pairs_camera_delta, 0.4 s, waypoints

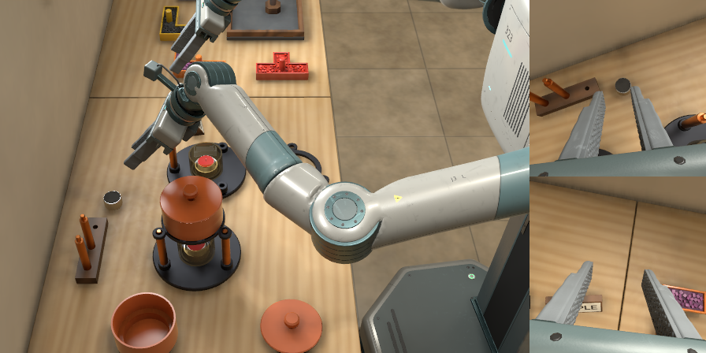R -202 -275 1591, -58 58 57, -5 -73 68, 64. L -248 -43 1332, -60 44 66, 21 -71 67, 34. Base. Camera 1122, 1 -68 -73

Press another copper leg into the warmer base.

R: position x=+0 y=+0 z=+0 | L: position x=-74 y=+87 z=-63 rotation rx=+0.0 ry=-3.2 rz=-5.0 | base forward=+0 left=+0 turn_left=+0.0
